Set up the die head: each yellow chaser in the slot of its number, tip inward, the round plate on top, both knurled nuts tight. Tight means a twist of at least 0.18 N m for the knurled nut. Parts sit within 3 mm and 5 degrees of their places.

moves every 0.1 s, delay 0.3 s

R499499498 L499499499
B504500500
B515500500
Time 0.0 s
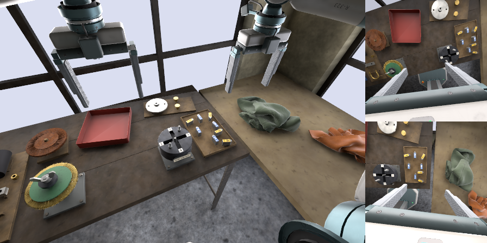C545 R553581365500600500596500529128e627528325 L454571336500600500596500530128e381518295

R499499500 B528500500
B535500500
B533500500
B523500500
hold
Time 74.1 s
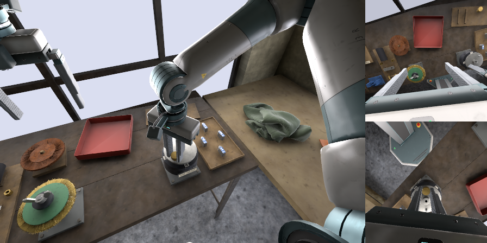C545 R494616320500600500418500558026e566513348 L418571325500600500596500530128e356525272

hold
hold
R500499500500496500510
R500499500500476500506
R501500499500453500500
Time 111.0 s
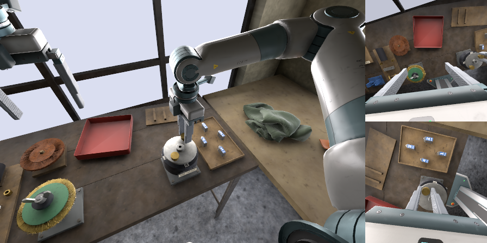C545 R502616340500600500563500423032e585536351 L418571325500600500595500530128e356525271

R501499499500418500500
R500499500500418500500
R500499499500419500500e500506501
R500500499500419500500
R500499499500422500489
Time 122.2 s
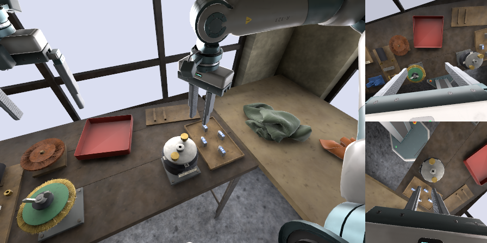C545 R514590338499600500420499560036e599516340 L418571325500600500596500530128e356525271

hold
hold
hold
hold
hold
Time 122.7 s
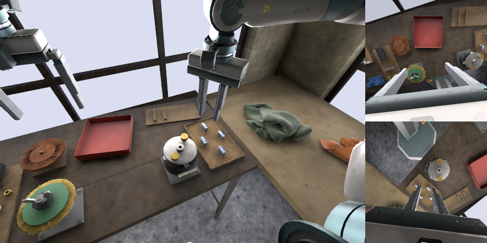C545 R519587337500600499415500553036e604517337 L418571325500600500595500530128e356525271

hold
hold
hold
hold
hold
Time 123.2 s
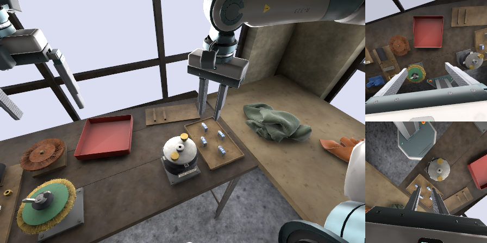C545 R519587337500600499415500553036e604516337 L418571325500600500596500530128e356525271

hold
hold
hold
hold
hold
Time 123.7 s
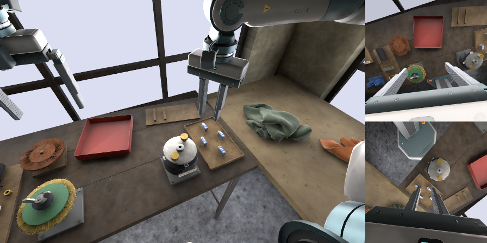C545 R519587337500600499415500553036e604516337 L418571325500600500596500530128e356525271

done
